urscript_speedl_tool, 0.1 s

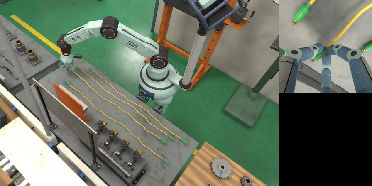R -398 1221 1159, -1 100 0, -38 0 -93, 4, tips 0 -12 146, 6 6 145, -6 6 144. Base. Camera 2117, 8 78 62, 100 -10 0

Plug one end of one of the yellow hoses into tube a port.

speedl(in_tool([0.016, 0.010, -0.059, 0.05, 0.02, -0.54]), a=5)
rq_move(255)
set_thumb([0.000, 0.000, 0.000])
set_index([0.000, 0.000, 0.000])
set_middle([0.000, 0.000, 0.000])
set_base([0.000, 0.000, 0.00])
